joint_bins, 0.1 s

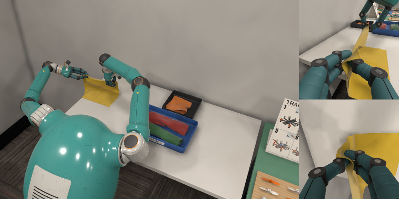R joints 141 15 -87 58 93 -80 -105, 592 166 101, 36 4 -93, -93 3 -36, 0, tips 0 -5 145, 12 0 145, -12 2 148. L joints 50 63 15 72 -55 84 -161, 586 365 95, 36 -91 -22, -93 -36 -4, 0, tips 0 2 146, 12 -4 147, -12 -3 147. Torso joints 319. Base. Camera -632 -590 1163, 71 29 -64, 42 -91 5

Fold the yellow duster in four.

129 130 127 137 125 130 135 0 128 128 128 128 128 128 128 128 128 125 128 130 131 128 128 126 0 128 128 128 128 128 128 128 128 128 128 128 128 128
